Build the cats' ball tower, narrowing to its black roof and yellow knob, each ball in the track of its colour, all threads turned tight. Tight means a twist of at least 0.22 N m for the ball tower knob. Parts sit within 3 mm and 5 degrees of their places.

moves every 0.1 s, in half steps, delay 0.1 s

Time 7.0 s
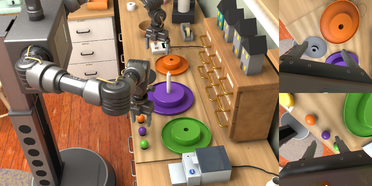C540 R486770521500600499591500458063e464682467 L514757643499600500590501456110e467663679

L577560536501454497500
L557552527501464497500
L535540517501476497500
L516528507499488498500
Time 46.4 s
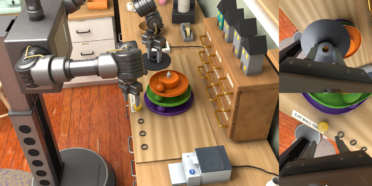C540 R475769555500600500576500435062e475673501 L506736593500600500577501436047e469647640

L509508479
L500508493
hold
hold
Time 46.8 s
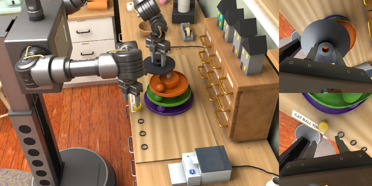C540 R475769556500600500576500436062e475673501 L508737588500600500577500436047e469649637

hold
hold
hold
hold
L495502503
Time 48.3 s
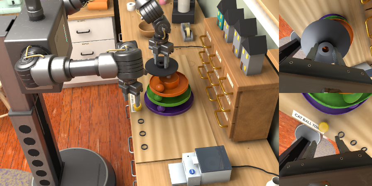C540 R475769556500600500576500435062e475673501 L514738584500600500577500436047e469652627

L521516476
L511520487
L501522495
L496524500
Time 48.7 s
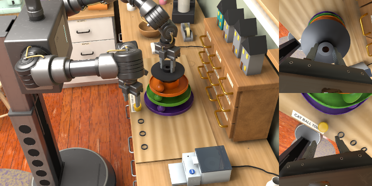C540 R475769556500600500576500435062e475673501 L519740579500600500577500436047e469656620

L492520502
R497500499 L490516503
L490510503
L492508502
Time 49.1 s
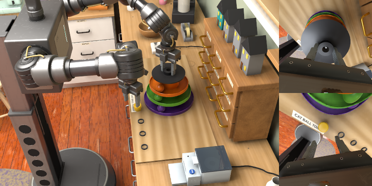C540 R475769556500600500576500436062e475673501 L519744579500600500577500436048e469657620

L492508502501500502500
hold
hold
L493508504
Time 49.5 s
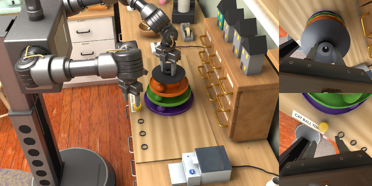C540 R475769556500600500576500435062e475673501 L519744579500600500577500436047e469658620

hold
L494508506
L491504505
hold
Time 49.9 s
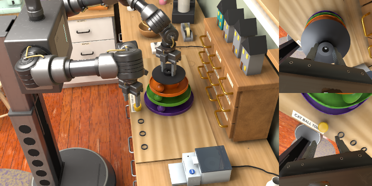C540 R475769556500600500576500435062e475673501 L520744579500600500576500436047e469658620

L489502504
L488502503
L487502501
L488502500
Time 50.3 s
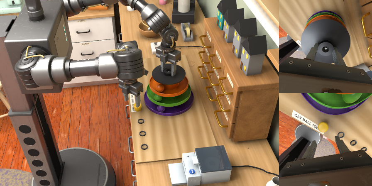C540 R475769556500600500576500435062e475673501 L520744579500600500577500436047e469658620

hold
L491502501
hold
L494502501
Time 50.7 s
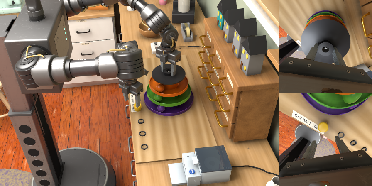C540 R475769556500600500576500436062e475673501 L519744579500600500577500436047e469658619

L493502504
hold
L491502505
L490504503
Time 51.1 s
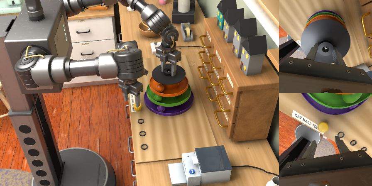C540 R475769556500600500576500435062e475673501 L520744579500600500576500436047e469658619

hold
hold
L490502503
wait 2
L490510503
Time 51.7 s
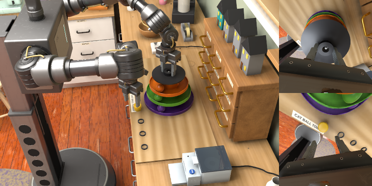C540 R475769556500600500576500435062e475673501 L519744579500600500577500436047e469658620

L490518503
L490524503
L490522503501500502517
L490516503
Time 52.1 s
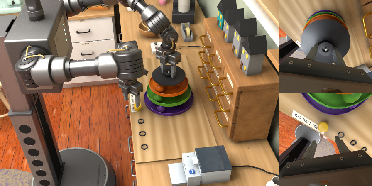C540 R475769556500600500576500435062e475673501 L519747579500600500577500436047e470660620

hold
hold
L493502504
L493494504
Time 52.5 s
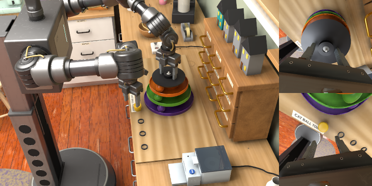C540 R475769556500600500576500435062e475673501 L519748579500600500576500435064e470661619

L491482505
L486464512
L478452526
R499504505 L466454550
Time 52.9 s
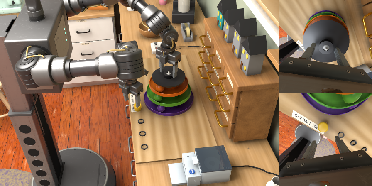C540 R475769556500600500576500435062e475673501 L519743580500600501576500435064e469655623

R505508513 L454466575
R513516522 L440484600
R520526530 L432496614
R519536528 L429504617500500500500
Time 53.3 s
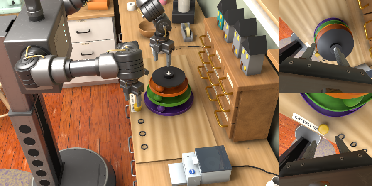C540 R477771558500600500576500435062e476675505 L510737596500600500576500436064e469647646

R515544521 L428504618
R509544511 L427504617
R502538503 L427504614
R497528499e501522506 L427504617
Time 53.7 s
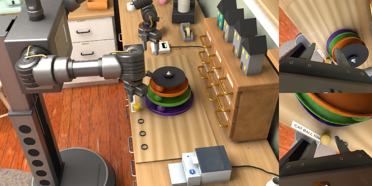C540 R481779563500600500576500435062e477682509 L497737619501600500576499435064e463645673

R496518500502498499469e500512504 L427504614
R496508500 L436504602
R497502499500500500500 L447504584
R496502498 L463504556
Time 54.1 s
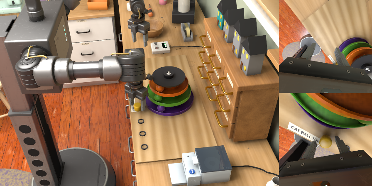C540 R481782563500600500577500436051e477683509 L484738641501600500576499435064e452646694

L478502529e491504517
L488500511
L494500501
hold
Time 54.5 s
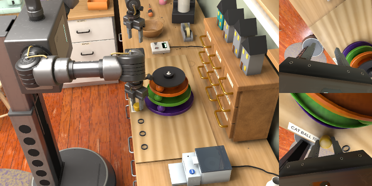C540 R481782563500600500577500436038e477683509 L480738647500600500576500435064e449646698

R496500498500500500504
R497490499
R497476499500498500500
R500448500500492500500
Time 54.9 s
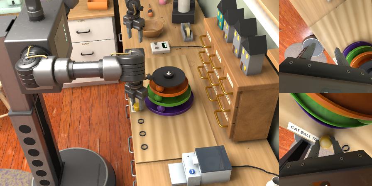C540 R481781563500600500577500436038e476681509 L480738648500600500576500435064e449646698

R504422502500482500500
R513396506500462500500
R521386509500442500500e484410505
R531384514500422500500e480406517
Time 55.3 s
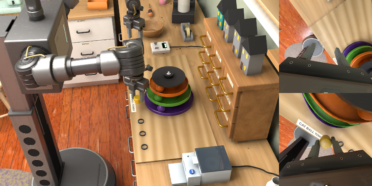C540 R483764563500600500587500451038e474666508 L480738647500600500576500435064e449646698

R535392517500410500500e477416525
R538410517500402500500e479432531
R540430516500400500500e482448536
R540454516500400500500e486466543
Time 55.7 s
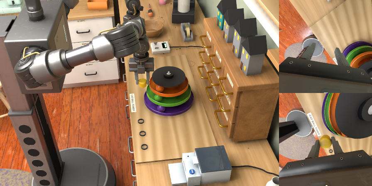C540 R491744567499600500599501511038e469650512 L480738647500600500576500435064e449646698

R541470518501400497500e489478545
R540482516501400497500e491486549
R540484516502398499500e492488553
R540486516500400500500
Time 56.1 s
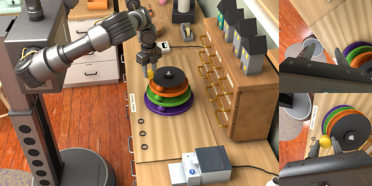C540 R499738570500600500569500572038e466644520 L480738647500600500576500435064e449646698

R540486516500400500500
R538488517502400499500
R540488516502400499500e498516557
R537492516501402497500e507534552
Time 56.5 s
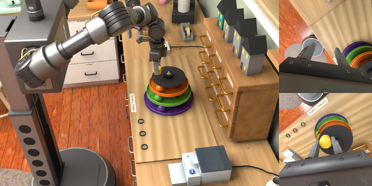C540 R508735574499600500507500600038e464642529 L480738648500600500576500435064e449646698

R536496514499402498500e512548553
R533502513500408500500e511552554
R528504512500414500500e507548556
R518512508500434500500e506546550
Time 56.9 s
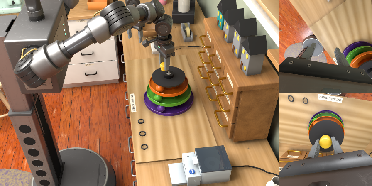C540 R517734577500600500445500583038e465647536 L480738647500600500576500435064e449646698

R509516504500456500500e507544540
R502520499500476500500e508540530
R498520497
R494516494
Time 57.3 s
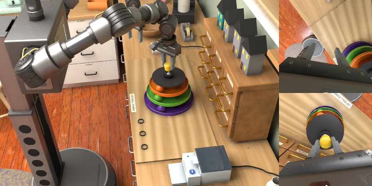C540 R519736579500600500423500564038e466651539 L480738648500600500576500435064e449646698

hold
R493504495
hold
hold
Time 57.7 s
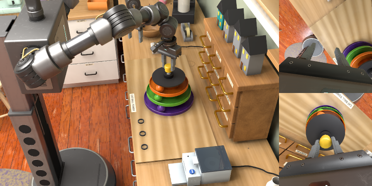C540 R520738579500600500423500564038e466651539 L480738647500600500576500435064e449646698

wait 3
R494502494 L498500497
hold
hold
R493504495
L496500498
hold
R493504495
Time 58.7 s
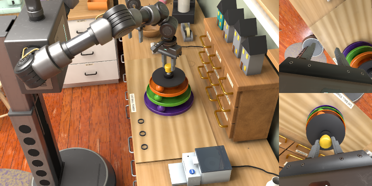C540 R520738579500600500423500564038e466651539 L480738647500600500576500435064e449646697

R493506495
R493508495
R493510495
R493512495
R493512495
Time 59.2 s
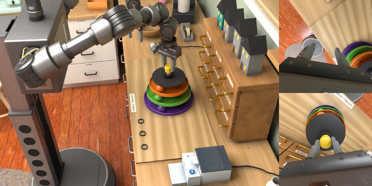C540 R520739579500600500423500564038e467652539 L480738647500600500576500435064e449646697

R493510495
R493508495
hold
hold
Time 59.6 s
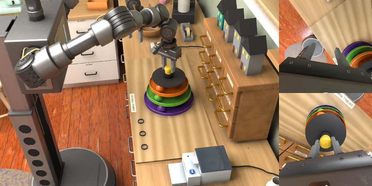C540 R520740579500600500423500564038e467653539 L480738647500600500576500435064e449646697

hold
R493504495
R493506495500508500500e507534517
R491506496500544500500e512546516
R491506496500586500500e511548519
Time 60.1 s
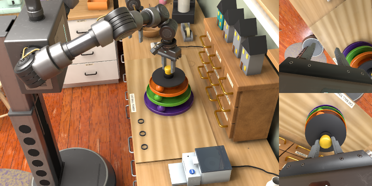C540 R520740579500600500431500572038e468655538 L480738647500600500576500435064e449646697

R489504497500610500500e509544523
R489504497500614500500e507540524
R489506497500616500500e503530526 L496500498
R489506497500616500500e500522528
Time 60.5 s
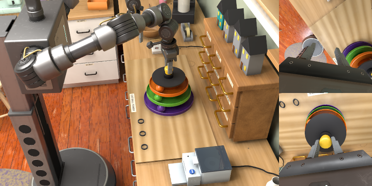C540 R520740579500600500501500600038e470659538 L481738647500600500576500435064e449646697

R489506497500618500500e498516529
R489506497501616502500e499518526
R491506496501614502500e499520526
R491506496500616500500e500522528
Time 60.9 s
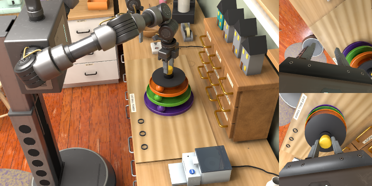C540 R520740579500600500573500569038e469658538 L480738647500600500576500435064e449646697

R491506496498616501500e499526526
R491506496500616500500e501524525
R491506496500616500500e499520526
R491506496500616500500e497516527
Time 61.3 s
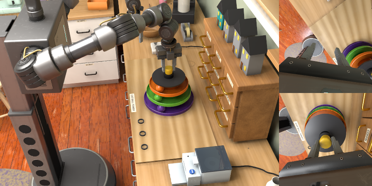C540 R520741579500600500600500496038e469659538 L480738647500600500576500435064e449646697

R491506496500616500500e498518529
R491506496500614500500e500522523
R491506496500616500500e500520523
R491506496500616500500e498518524
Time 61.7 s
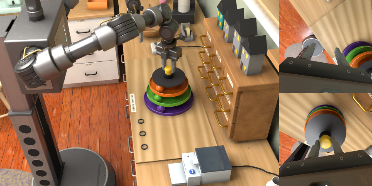C540 R520741579500600500566500425038e469659538 L480738647500600500576500435064e449646697

R490506494500616500500e501524525
R490506494500608500510e502526527
R490506494500570500500e502524527
R490506494500520500500e500520523
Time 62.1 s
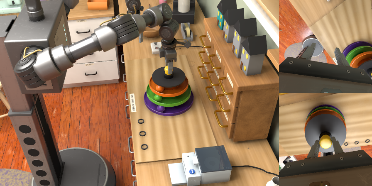C540 R520741579500600500504500400048e470660538 L481738647500600500576500435064e449646697

R493502495500456500500e493504525
R493502495500406500500
R491500496500378500500
R491502496500374500500
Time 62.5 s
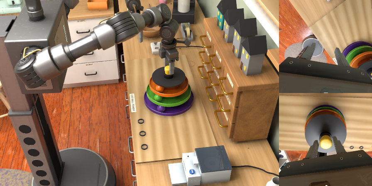C540 R520741579500600500553500415048e468656539 L480738647500600500576500435064e449646697

R491504496500374500500e496508521
R493504495500372500500e502522520
R492504493501372502500e504524519
R493504492501374502500e502520520
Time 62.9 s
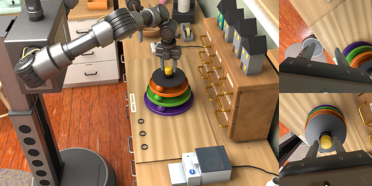C540 R520741579500600500599500487048e468654539 L480738647500600500576500435064e449646697

R492502493500370500500e500518521
R493502495500372500500e500520521
R493502495500370500500e500520521
R493504495500372500500e501522522
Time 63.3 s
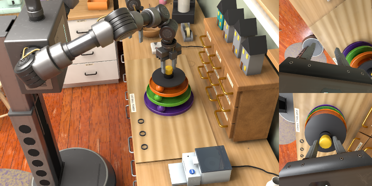C540 R520741579500600500573500569048e468654539 L480738647500600500576500435064e449646697

R493504495500370500500e502524520
R494504497500374500500e501522518 L496500498
R493504495500374500500e501520518
R493502495500372500500e502522520
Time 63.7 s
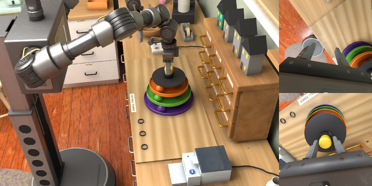C540 R520741579500600500492500600048e467654539 L480738647500600500576500435064e449646697

R493502495501372502500e502524520
R494502497501372502500e501522522
R493504495500372500500e501522522
R494502494500370500500e501522518
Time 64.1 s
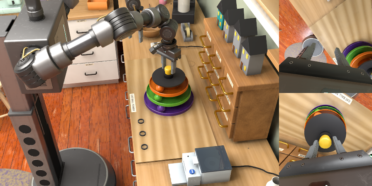C540 R520741579500600500418500557048e467654539 L480738647500600500576500435064e449646697

R493504495500372500500e501522518
R493504495500372500500e502522520
R493504495500372500500e502522520
R494502497501370502500e499516522
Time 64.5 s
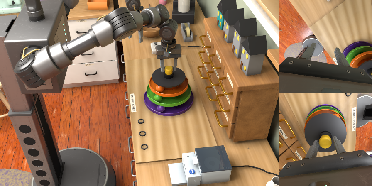C540 R520741579500600500404500472048e468654539 L480738647500600500576500435064e449646697

R495502496501370502500
R495502496500380500485
R495500496500420500500
R494500497500464500500
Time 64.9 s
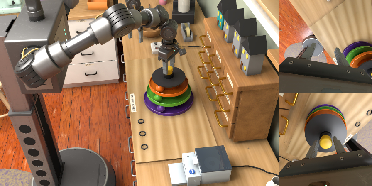C540 R520741579500600500451500413040e465650540 L480738647500600500576500435064e449646697

hold
hold
hold
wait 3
R494502497500548500500
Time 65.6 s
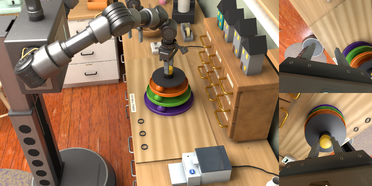C540 R520741579500600500454500411038e465650540 L480738647500600500576500435064e449646697

R494502497500594500500
R492504498500618500500
R491504496500620500500
R491504496500620500500
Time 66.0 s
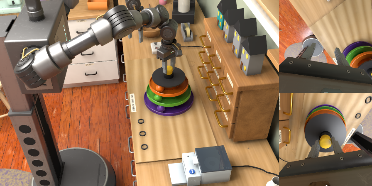C540 R520741579500600500412499453038e467654539 L480738647500600500576500435064e449646697

R491504496500620500500
R491504496500620500500
R491504496500622500500e505536520
R491504496500620500500e500524521
